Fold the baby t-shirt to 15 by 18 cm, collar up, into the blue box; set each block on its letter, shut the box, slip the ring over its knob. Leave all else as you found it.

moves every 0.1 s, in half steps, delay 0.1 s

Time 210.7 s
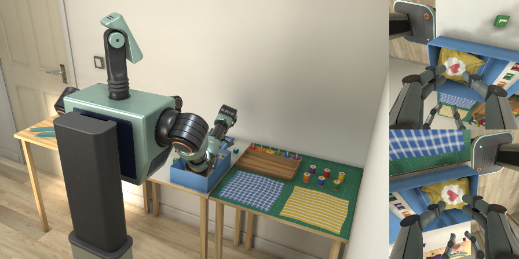C525 R524709616470595504445486418030t500476645i512523646m488523647e510673544 L490710635520595478537514592030t500524646i512477647m488477647e436673583

R511484502505500496500 L496484512506500498500
R509488501504500499500 L496488508504500499500
R506494500 L497494503
R502496499 L498496501502500499500
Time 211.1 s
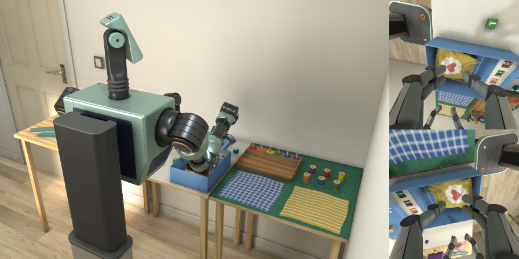C525 R527707617472596507444490417030t500476645i512523646m488523647e511673544 L489707638521596481538510592030t500524646i512477647m488477647e436673584

L499498498
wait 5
R499498498
hold
hold
R499494498 L499494498
R499486498e503484501 L499484498e499484504
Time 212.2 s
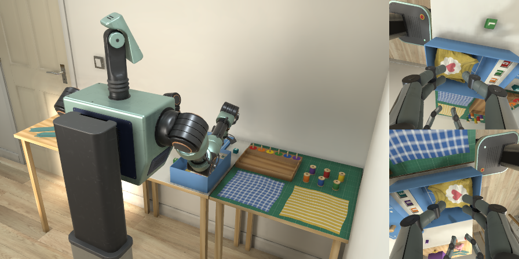C525 R527707618472596507444489417030t500476645i512523646m488523647e512673544 L490707638521596481538510592030t500524646i512477647m488477647e436673584

R499470498e503470501 L499470498e499468504
R499456498e503456501 L499456498e499456504
R499446496e503452503 L499446496e500452506
R499446498e501452504 L499444496e500452506
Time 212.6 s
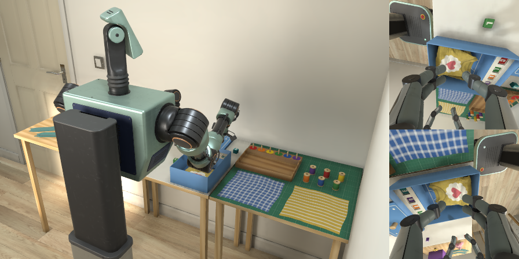C525 R527701618472596507444490417030t500476645i512523646m488523647e512668544 L490702638521596481538510592030t500524646i512477647m488477647e436668584

R497450499e501454504 L499452498e499454504
R497454499e501454504 L499456498e499454504
R499458498e503456501 L497458499e499456504
R499458498e503456501 L497456499e499454504
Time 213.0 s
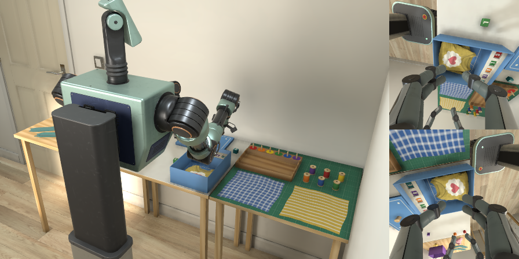C525 R527691618472596507444490417030t500476645i512523646m488523647e512659544 L490691638521596481538510592030t500524646i512477647m488477647e436659584

R499458498e503454501 L499456498e499454504
R499456498e503454501 L499456496e499454504
R499454498e503454501 L499454496e499454504
R499454496e503456501 L499456496e499454504
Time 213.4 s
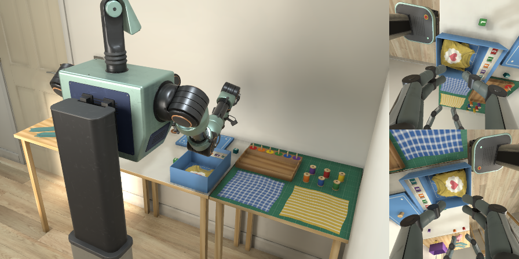C525 R527683618472596507444490417030t500476645i512523646m488523647e512650544 L490683638521596481538510592030t500524646i512477647m488477647e436650584

R499460496e503456501 L499460498e499456504
R499470498e502458499 L499468498e497458503
R499484498e502472499 Le497472503
hold
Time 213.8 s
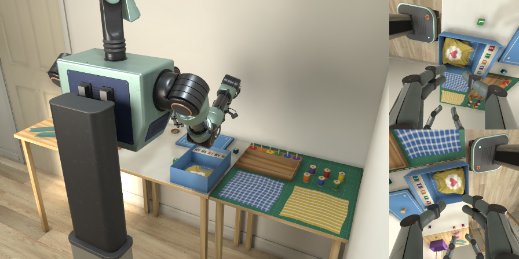C525 R527675618472596507444490417030t500476645i512523646m488523647e512641544 L490675638521596481538510592030t500524646i512477647m488477647e436642584

hold
hold
hold
hold
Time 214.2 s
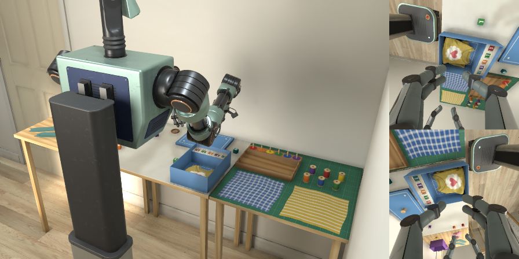C525 R527675618472596507444489418030t500476645i512523646m488523647e512640544 L490675638521596481538510592030t500524646i512477647m488477647e436641584

Lt500509502i500491502m500492502
Lt500534502i500469502m500467502
Lt500556494i500441493m500441493
Lt500562482i500435483m500435483
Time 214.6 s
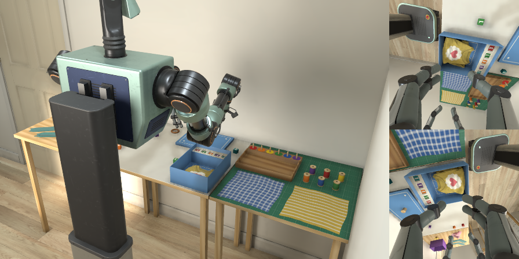C525 R527674618472596507444490418030t500476645i512523646m488523647e512640544 L490674638521596481538510592070t500545649i512458650m488457650e436641584

Lt500545479i500457484m500458484
Lt500525484i500474484m500475485
Lt500511491m500489491
hold
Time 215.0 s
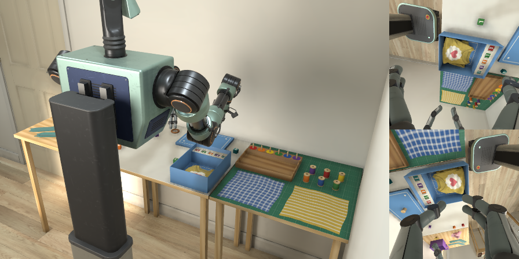C525 R527674618472596507444490418030t500476645i512523646m488523647e512640544 L490674638521596481538510592126t500596632i512402632m488402632e436641584

Rt500499500i500501500m500501500 Lt500502497i500504502m500503502
R501498496502500499500t500490500i500510500m500510500 L495498498500498500500t500489509i500513508m500512508
R501498491501500497500t500482500i500518500m500518500 L490500495500494500500t500489509
R504500486501502497500t500476500i500524500m500524500 L485504493498488501500
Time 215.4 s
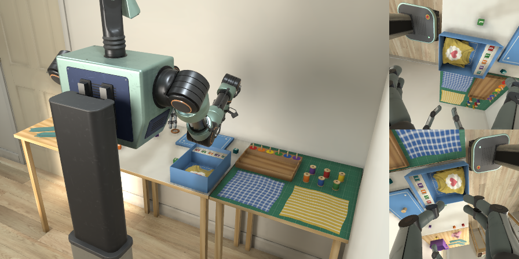C525 R527674618472596507444490417035t500473645i512525647m488525647e512640543 L490674638521596481537510592126t500598629i512404633m488403633e436641584

R504500482503502497500t500478500i500523500m500523500 L480506490499482503500
R505502479502504495500 L475508490499478504500t500499501
R508502476504504494500 L471512489499476504500
R509504471504504494500 L466514487499472504500
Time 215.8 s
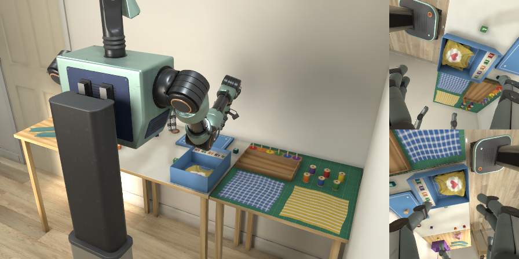C525 R529675614475596509442493419089t500446646i512552647m488552647e511643541 L485676636522596484524511596126t500590636i512411637m488411637e433644581

R512504468504504494500 L461516486498468505500
R511504466506504492500 L460516484498464505500
R511506466506506492500 L460516484498464505500
R511506466506506492500 L459516485498466507500
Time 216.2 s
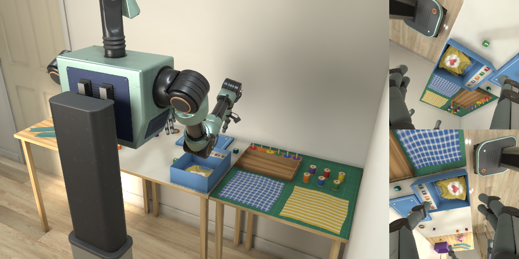C525 R532676608480597514440499420091t500445646i512554647m488554647e509648535 L478680634522597487501513599126t500590636i512411637m488411637e428649576

R513506466504506494500 L459518485498464507500
R514506467504504494500 L461518486498464505500
R512506468506504492500 L461518486498464505500
R511506466506504492500 L459516485498464507500
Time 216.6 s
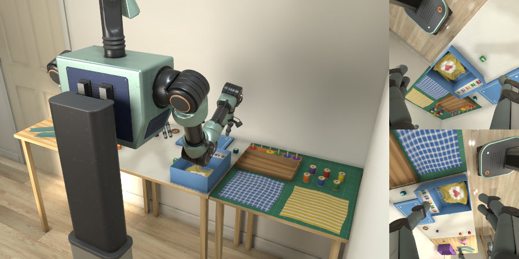C525 R535678602485597518437505422091t500445646i512554647m488554647e508652528 L470684631521597491475514596126t500590636i512411637m488411637e423654571

R511504466506506492500 L459516485498464507500
R511504466504506492500 L460516484499466504500
R512506468504504492500 L461518486499466504500
R512506468506504494500 L461518486498466505500
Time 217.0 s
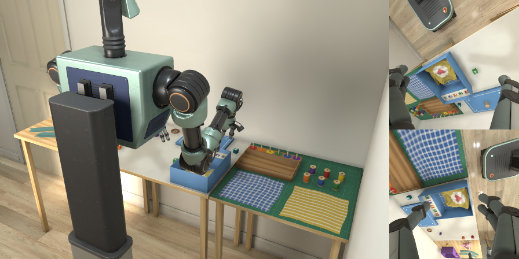C525 R537679595492597522435511425091t500445646i512554647m488554647e506656521 L461688629519598496451513586126t500590636i512411637m488411637e417657565

R512506468506504494500 L461518486498466507500
R513506466506506492500 L461516486498466507500
R513506466506506492500 L460518484498464507500
R513506466506506492500 L459518485498464505500
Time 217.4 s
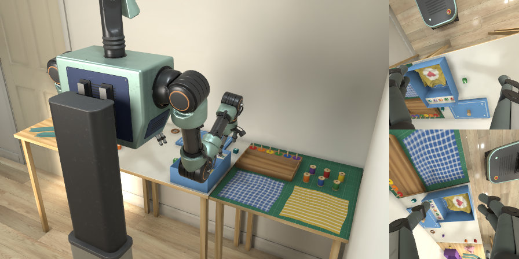C525 R540681589498597526433518428091t500445646i512554647m488554647e506659513 L453692626515599498431512571126t500590636i512411637m488411637e410660561

R512506468504504494500 L460516484498464505500
R512506468504504494500 L461516486498466505500
R512506468504506492500 L461518486498464505500
R512504468506506492500 L461518486500464506500
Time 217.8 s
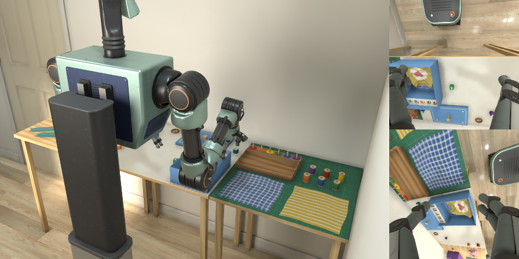C525 R543682583503596529432524431091t500445646i512554647m488554647e507661504 L445696624511599500415510551126t500590636i512411637m488411637e403661557

R513506466506506492500 L459518485498464507500
R513506466506504492500 L460516484498466505500
R513506466506504492500 L461516486498466505500
R511506466506506494500 L462518488500466506500
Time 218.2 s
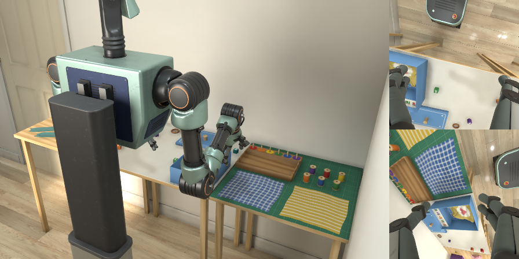C525 R546684576510594533431530435091t500445646i512554647m488554647e507662494 L437700621507600501404507528126t500590636i512411637m488411637e396662554

R511506466506506494500 L459518487498464507500
R513506470504504494500 L463516486498466505500
R511506473504504492500 L466514487499470504500
R508504476504504494500 L471512491499474504500
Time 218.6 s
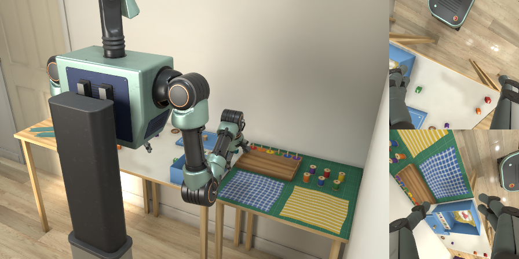C525 R549685570516592536430536438091t500445646i512554647m488554647e510662483 L429703618503600501400503503126t500590636i512411637m488411637e389662551

R507502478502504495500 L474510492499478503500
R507502483503502497500 L478508493499482503500
R504502486503502497500 L483506493499486503500
R503500490 L490504495499492503500
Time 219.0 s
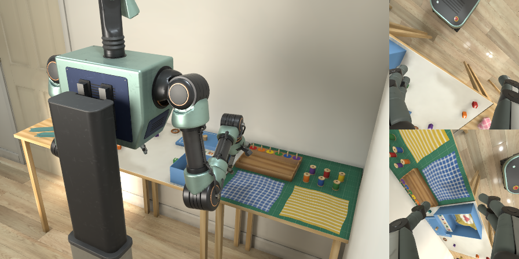C525 R551686566519591537430539441091t500445646i512554647m488554647e511661476 L424706617500600501401500488126t500590636i512411637m488411637e384661550

L495502498500496500500
hold
L499498498
R497498499
B501500496
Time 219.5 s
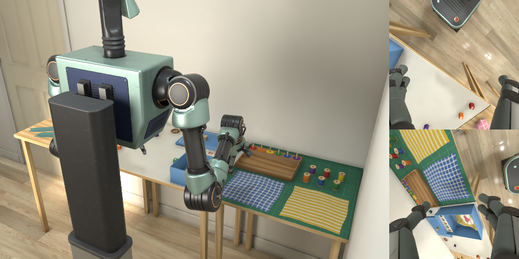C525 R551686566520590538430540441091t500445646i512554647m488554647e512660474 L424706617500600500401500485126t500590636i512411637m488411637e383661550

B505502487
B511503473
B517505459
B523506447
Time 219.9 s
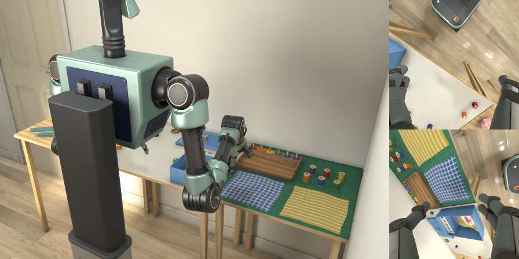C525 R553686563521590537428540444091t500445646i512554647m488554647e511660474 L428706619500600501401500489126t500590636i512411637m488411637e385661553

B526507438
B530507429
B532508423
B533508420
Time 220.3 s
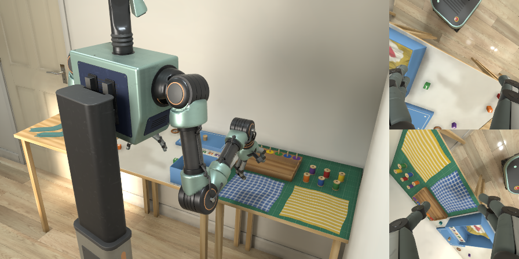C525 R565686554527590533419540457091t500445646i512554647m488554647e508660472 L451706630500600500400500506126t500590636i512411637m488411637e397661572

B533508420
B532507423
B530507427
B527507433
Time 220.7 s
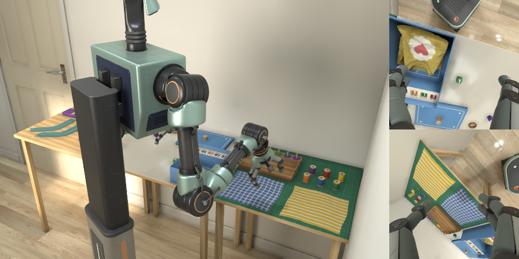C525 R578686538534590526412540476091t500445646i512554647m488554647e504660471 L484706638500600500404500528126t500590636i512411637m488411637e418661594

B523506443
B518505455
B513503468
B507502482
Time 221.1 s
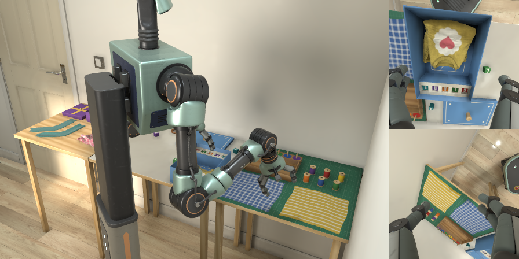C525 R585686524538590520409540491091t500445646i512554647m488554647e500660470 L509706638500600500410500544126t500590636i512411637m488411637e437661606

hold
hold
hold
hold
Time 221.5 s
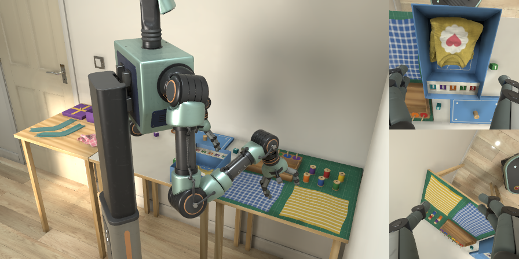C525 R585686521539590519409540494091t500445646i512554647m488554647e499660470 L513706637500600500412500547126t500590636i512411637m488411637e440661608

hold
hold
hold
hold
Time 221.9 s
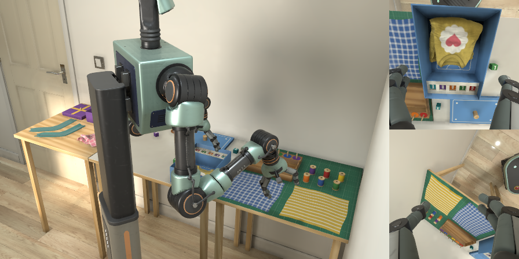C525 R585686521538590518409540494091t500445646i512554647m488554647e500660470 L513706638500600500412500547126t500590636i512411637m488411637e440661608

hold
hold
L497504499t500498502i500502502m500503502
L497512497t500496502i500503501m500505502
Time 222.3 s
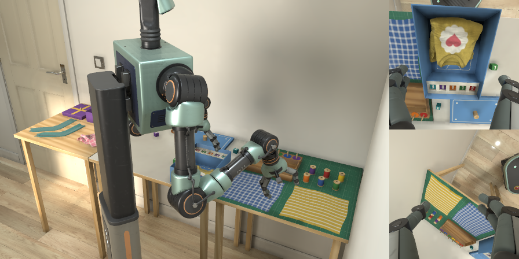C525 R585686521539590519409540494091t500445646i512554647m488554647e499660470 L513706637500600500412500547126t500590636i512411637m488411637e440661608

L496522495t500498501i500502501m500502501
L495528493
L495532493
L494536494
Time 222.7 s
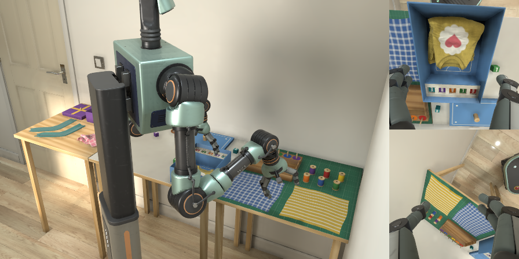C525 R585686521538590518409540494091t500445646i512554647m488554647e500660470 L513710637500600500412500547126t500587638i512414638m488414639e440661606

L494536496
L495536498500498500500
L497536497
L499536498
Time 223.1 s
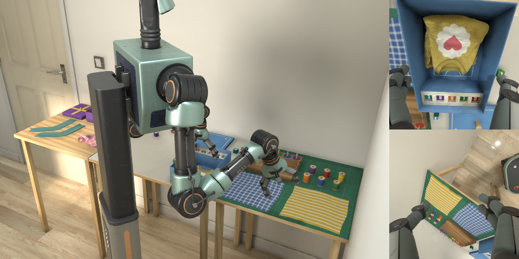C525 R585686521539590519409540494091t500445646i512554647m488554647e500660470 L512718636500600500411500547126t500588637i512413638m488413639e439661604

L499536498
L499536498
L497536499
L498536501
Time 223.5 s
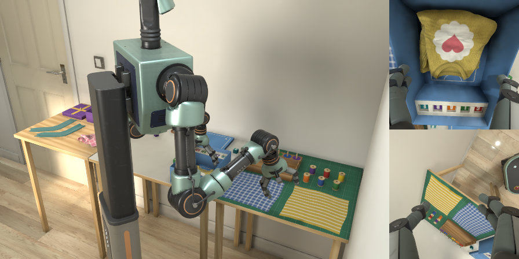C525 R585686521538590519409540494091t500445646i512554647m488554647e500660470 L512726636500600500411500546126t500588637i512413638m488413639e440662602

L498536501
L498534501
L497534499
L497532499
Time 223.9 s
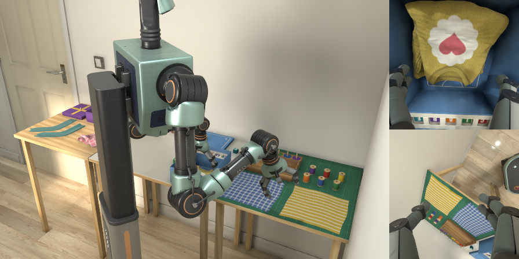C525 R585686521539590519409540494091t500445646i512554647m488554647e500660470 L512734636500600500411500546126t500588637i512413638m488413639e441662602

L499524498
L499516498
L499508498
hold
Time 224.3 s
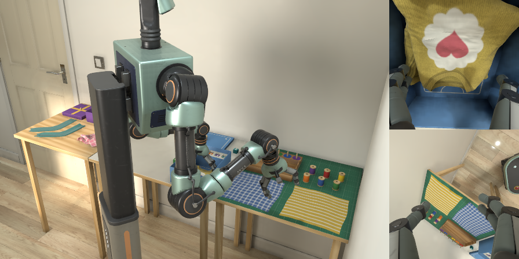C525 R585686521539590519409540494091t500445646i512554647m488554647e500660470 L512739636500600500411500546126t500588637i512413638m488413639e442662602

hold
L498498501
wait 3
L500500500
hold
hold
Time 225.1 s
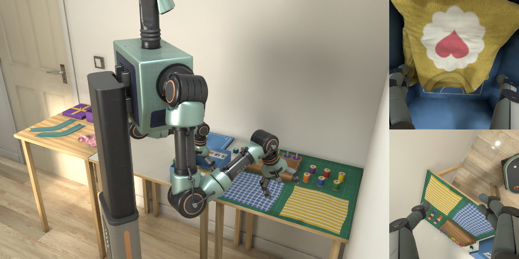C525 R585686521539590519409540494091t500445646i512554647m488554647e500660470 L512740636500600500411500546126t500588637i512413638m488413639e442662602

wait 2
L498502501
L498506501
L498506501
L499506498
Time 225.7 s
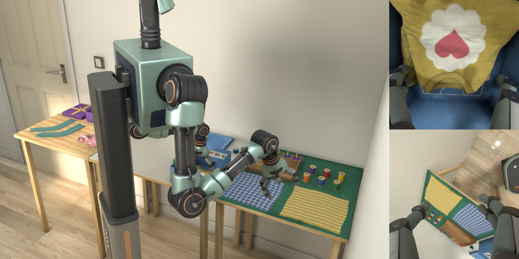C525 R585686521539590519409540494091t500445646i512554647m488554647e500660470 L512741636500600500411500546126t500588637i512413638m488413639e443662602

L497506499
L497506499
L498504501
L500504500
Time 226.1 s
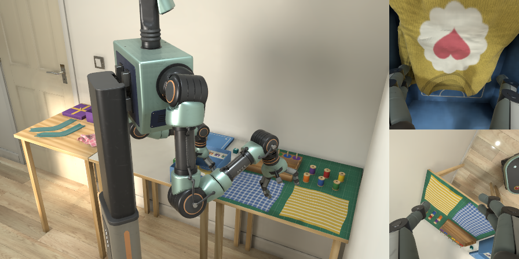C525 R585686521539590519409540494091t500445646i512554647m488554647e500660470 L512742636500600500411500546126t500588637i512413638m488413639e443662602

L499506498
L497506499
L497506499
L498506501
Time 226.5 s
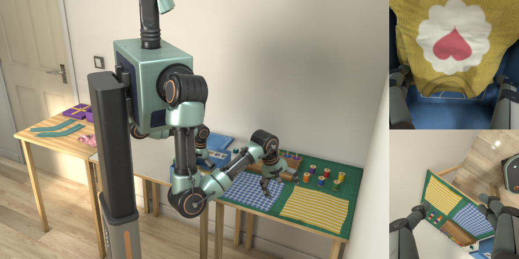C525 R585686521539590519409540494091t500445646i512554647m488554647e500660470 L512744636500600500411500546126t500588637i512413638m488413639e444662602

L497506499i500500501
L497504499
L497502499
hold
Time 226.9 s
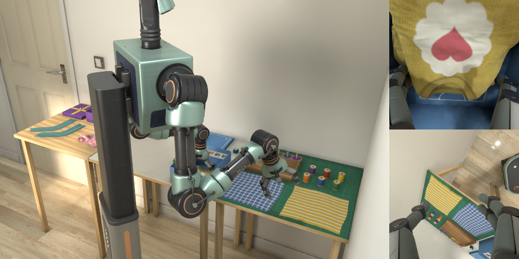C525 R585686521539590519409540494091t500445646i512554647m488554647e500660470 L512745636500600500411500546126t500588637i512413639m488413639e444662602

Li500501500
hold
Lt500493505i500511507m500508506
L496498501t500489507i500513508m500512508
L494496502t500489507i500514507m500513507
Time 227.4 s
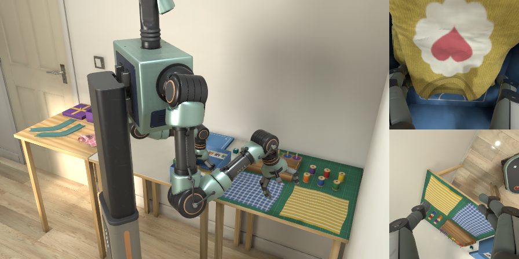C525 R585686521538590518409540494091t500445646i512554647m488554647e500660470 L512745636501600500411501546126t500586638i512413639m488414639e444662602

L491500503t500490505i500509505m500509505
L491500503t500497501i500508503m500509503
L491500503t500499501i500506503
Li500507502m500507502
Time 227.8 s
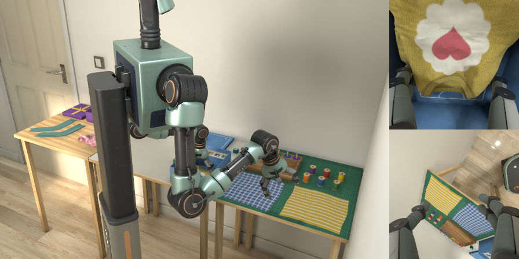C525 R585686520539590519409540494091t500445646i512554647m488554647e500660470 L512744636501600500411501546126t500577644i512420644m488421644e443662603

L491500503t500498501i500505502m500503502
Lt500495501m500504502
Lm500504501
L494500502t500496502i500508503m500503501
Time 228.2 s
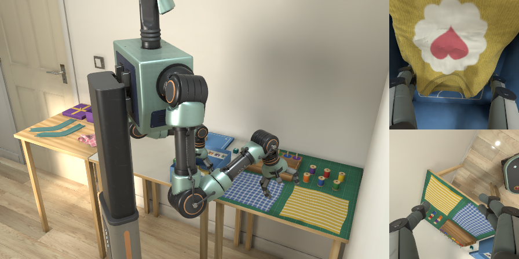C525 R585686521538590519409540494091t500445646i512554647m488554647e500660470 L511743637501600500411501546126t500574646i512424645m488424646e442662603

Lt500486505i500517505m500511504
Lt500474505i500526505m500520506
Lt500480504i500521504m500516505
L496506499t500487502i500512502m500510503
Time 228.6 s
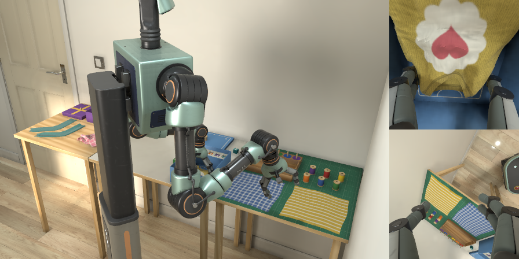C525 R585686521539590519409540494091t500445646i512554647m488554647e500660470 L511743637501600500411501546114t500564649i512435648m488432648e442662603

Lt500497499i500503499m500502500
L496510499t500503498i500499499m500499499
L496506499499500503500t500505497i500497498m500497498
L494500500i500499498m500498498
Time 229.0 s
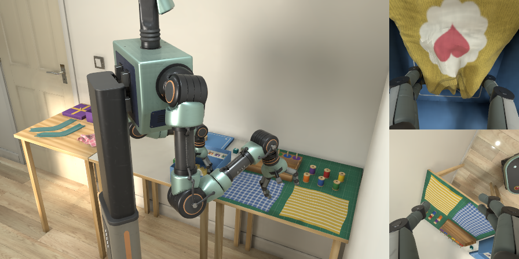C525 R585686520539590519409540494091t500445646i512554647m488554647e500660470 L511743637501600500411501546100t500557649i512443649m488438650e442662603

L496494499499500504500t500502498i500500499
L497490499m500501499
L500488500t500500499i500501500
L498488501t500501499
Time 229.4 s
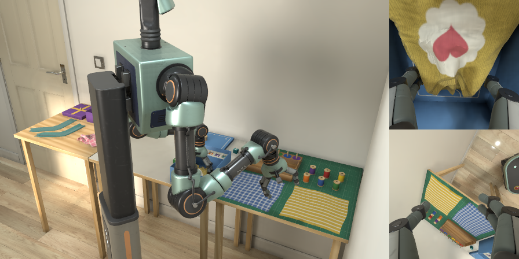C525 R585686521538590518409540494091t500445646i512554647m488554647e500660470 L510742637500600499411500546105t500561647i512441647m488436648e442662603

L498490501
hold
hold
hold
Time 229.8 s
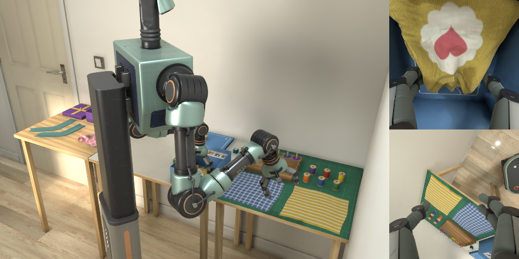C525 R585686521539590519409540494091t500445646i512554647m488554647e500660470 L510740637499600500411499546105t500562646i512442647m488437647e441662603

L501492497t500502500i500498500m500498500
L501484497t500509499i500491499m500492498
L502476495t500513498i500482497m500485496
L502470495t500517496i500482496m500485496
L503466497t500513496i500486496
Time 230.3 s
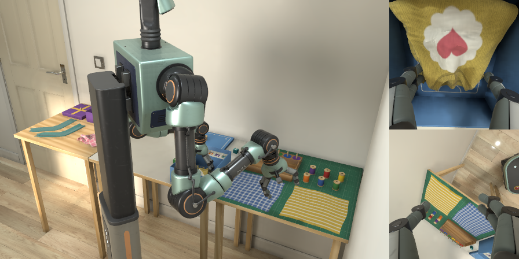C525 R585686521539590518409540494091t500445646i512554647m488554647e500660470 L511738636499600500411499546121t500570645i512433646m488430646e441662603

L499464498t500507498i500493498
L497464499
L497464499
L499464498
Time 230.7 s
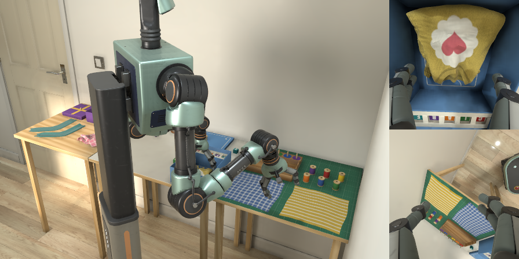C525 R585686521538590519409540494091t500445646i512554647m488554647e500660470 L511731636499600500411499546126t500582642i512419643m488420643e440662603

L499464498
L499462498
L499462498
L497462497
